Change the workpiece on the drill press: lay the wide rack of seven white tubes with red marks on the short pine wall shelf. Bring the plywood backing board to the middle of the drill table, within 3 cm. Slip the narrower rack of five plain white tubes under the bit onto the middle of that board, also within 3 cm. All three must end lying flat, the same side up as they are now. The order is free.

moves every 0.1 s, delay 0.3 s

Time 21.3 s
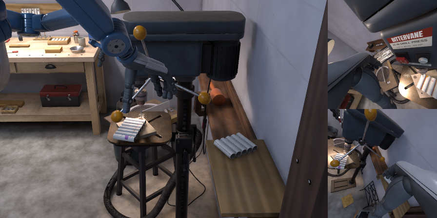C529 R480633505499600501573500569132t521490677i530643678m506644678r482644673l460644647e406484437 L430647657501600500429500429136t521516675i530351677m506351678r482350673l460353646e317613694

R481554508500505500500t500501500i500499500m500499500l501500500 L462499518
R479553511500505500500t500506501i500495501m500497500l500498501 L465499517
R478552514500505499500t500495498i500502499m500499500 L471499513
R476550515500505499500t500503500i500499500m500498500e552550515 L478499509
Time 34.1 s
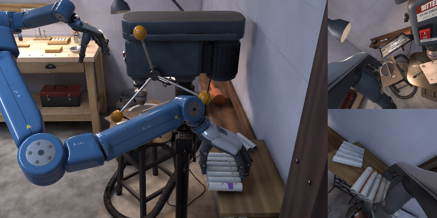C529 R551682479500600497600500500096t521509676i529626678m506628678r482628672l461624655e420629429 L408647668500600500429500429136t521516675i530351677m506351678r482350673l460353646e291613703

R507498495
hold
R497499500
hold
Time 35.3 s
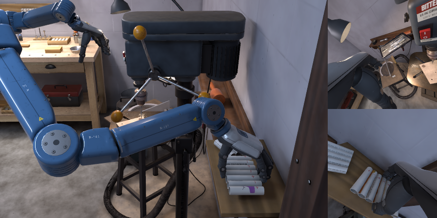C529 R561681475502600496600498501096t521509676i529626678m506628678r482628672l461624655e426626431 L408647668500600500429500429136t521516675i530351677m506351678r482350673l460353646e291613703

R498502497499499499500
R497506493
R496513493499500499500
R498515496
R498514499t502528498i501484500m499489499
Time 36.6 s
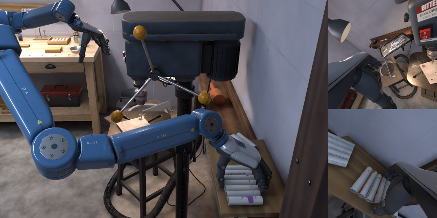C529 R561690473503600495600497501101t522506676i529628678m506629678r482630672l461625655e424630432 L408647668500600500429500429136t521516675i530351677m506351678r482350673l460353646e291613703

Rt500488500i501510500m500510500r500509500l499513495
Rt500491500i501506500m500507500
Rt500497500m500502500r500502500
Ri500499500m500498500
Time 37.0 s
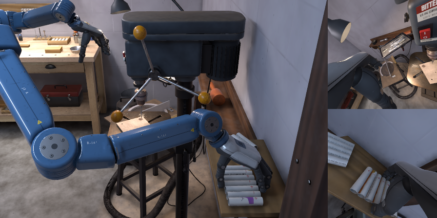C529 R561690473503600495600497501116t521499676i529636678m506637678r482636673l461632653e424629432 L408647668500600500429500429136t521516675i530351677m506351678r482350673l460353646e291613703

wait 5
R498497499
hold
R498497500
hold
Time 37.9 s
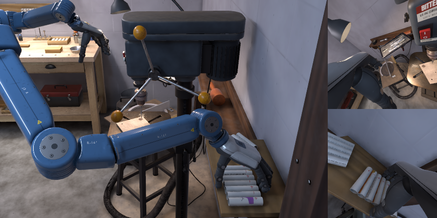C529 R561690473503600495600497501120t521495676i530637678m506638678r482638673l461638651e424629432 L408647668500600500429500429136t521516675i530351677m506351678r482350673l460353646e291613703

hold
R498488500
R498477501t500499500i500501500m500501500r500501500l500501499e506490497
R498468507500504500500t500498500i500502500m500502500r500502500l500502499e509489499
R497469513501508500500e512493505
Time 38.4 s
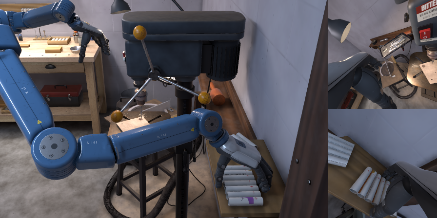C529 R560688473503600495600497501120t521495676i530637678m506638678r482638673l461638651e424629432 L408647668500600500429500429136t521516675i530351677m506351678r482350673l460353646e291613703

R498479523503513500500l500499501
R498492530503517500500l500500501
R498500534503519500500
R499499535503519499500
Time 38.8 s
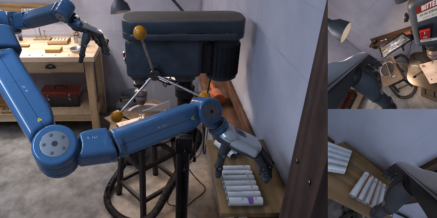C529 R560678476503600496600496493124t521493676i530639678m506639678r482640673l461640650e427627432 L408646668500600500429500429136t521516675i530351677m506351678r482350673l460353646e291613703

R498499534504519499500
R497499533504519499500
R497499533503519499500
R497499534503519498500
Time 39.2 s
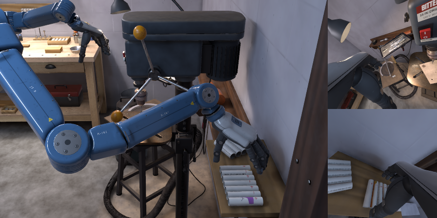C529 R561678491503600500594497466124t521493676i530639678m506639678r482640673l461638650e433633444 L409647668500600500429500429136t521516675i530351677m506351678r482350673l460353646e291613703

R497500535503519498500
R497500535503519498500
R497499534503519498500l500502499
R497500534502519498500
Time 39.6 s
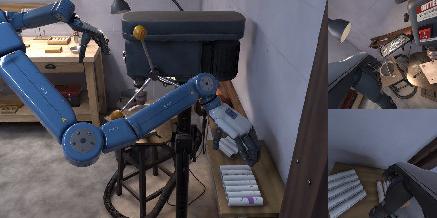C529 R560678506507600505578497437124t521493676i530639678m506639678r482640673l461638650e438640460 L408647668500600500429500429136t521516675i530351677m506351678r482350673l460353646e291613703

R497500532502517498500e513505545
R497500529502516498500e512502541
R497499521501512498500e509501534
R497499515500508499500
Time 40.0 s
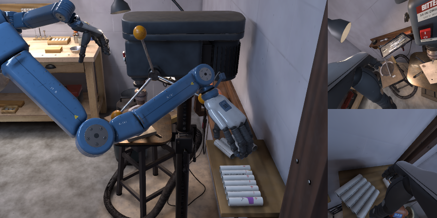C529 R560678519511599506560498420124t521493676i530639678m506639678r482640673l461639650e443645478 L408647668500600500429500429136t521516675i530351677m506351678r482350673l460353646e291613703

R498498507500504499500
hold
hold
hold
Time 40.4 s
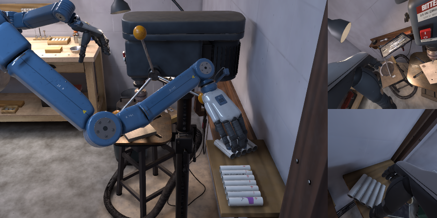C529 R560678528515599505546498411124t521493676i530639678m506639678r482640673l461639650e445645488 L408647668500600500429500429136t521516675i530351677m506351678r482350673l460353646e291613703

R499505499
R501512499
R501518499
R500519499
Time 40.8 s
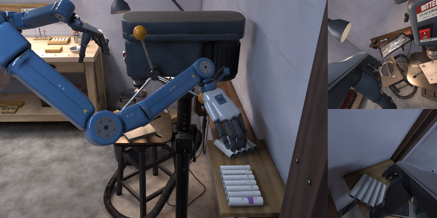C529 R560679527515599505546498411124t521493676i530639678m506639678r482640673l461639650e445646488 L408647668500600500429500429136t521516675i530351677m506351678r482350673l460353646e291613703

R499517500
R498512500
R498505500
hold
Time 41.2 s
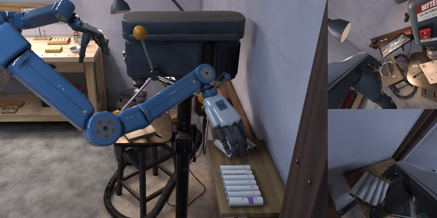C529 R562687527515599505546498411124t521493676i530639678m506639678r482640673l461639650e443647489 L408647668500600500429500429136t521516675i530351677m506351678r482350673l460353646e291613703

hold
Rt500503500i500498500m500498500r500498500l500498501
Rt500507500i500494500m500495500r500495500l500495502
Rt500510500i500492500m500492500r500491500l500493503
Rt500510500i500491500m500490500r500490500l500492503
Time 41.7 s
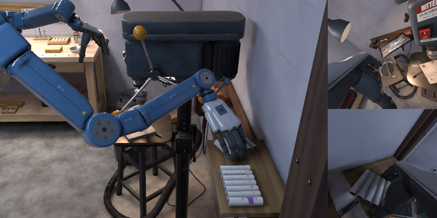C529 R561689527515599505546498411121t521495676i530637678m506638678r482639673l461638651e443648489 L408647668500600500429500429136t521516675i530351677m506351678r482350673l460353646e291613703

Rt500510500i500490500m500489500r500490500l500493503
Rt500511500i500489500m500489500r500490500l500493502
Rt500506501i500498500m499500500r500499500l500498501
Rt500519501i500495501m500499500r500499500
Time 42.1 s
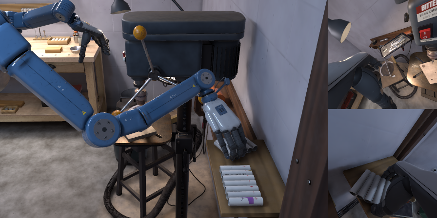C529 R562689527515599505546498411101t522505676i530627678m506627678r482627672l461628655e443648489 L408647668500600500429500429136t521516675i530351677m506351678r482350673l460353646e291613703

Rt501531499i500489500m500496499r500497500
Rt501532498i500485500m500492499r500496500
R498497500i499483500m500490499r500495500l500499500
R497492500t500528498i499482500l500498500
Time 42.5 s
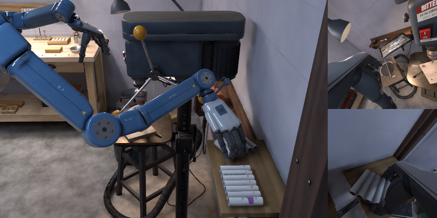C529 R562689527515599505546498411098t522509677i530628678m506628678r482628672l461627655e443648489 L408647668500600500429500429136t521516675i530351677m506351678r482350673l460353646e291613703

R496486500t500526498i499481500r501494500
R496481499m501493500r501495500
R496479499
R496481500e507493501
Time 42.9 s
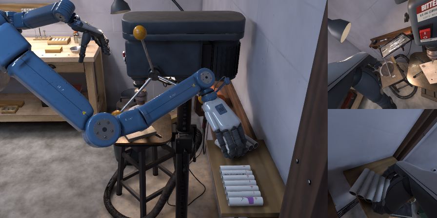C529 R561686527515599505546498411093t521512677i531627678m505625678r482624672l461624655e443648489 L408647668500600500429500429136t521516675i530351677m506351678r482350673l460353646e291613703

R496486500i498481500r501496500
R497492499
Rr501498500
Ri498480500r501500500
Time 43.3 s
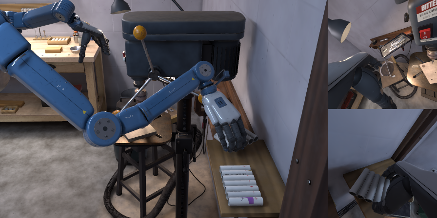C529 R560680527515599505546498411093t521512677i531627678m505625678r482621672l461625655e444646487 L408647668500600500429500429136t521516675i530351677m506351678r482350673l460353646e291613703

hold
R496498500
R488498501
R478499501500499500500
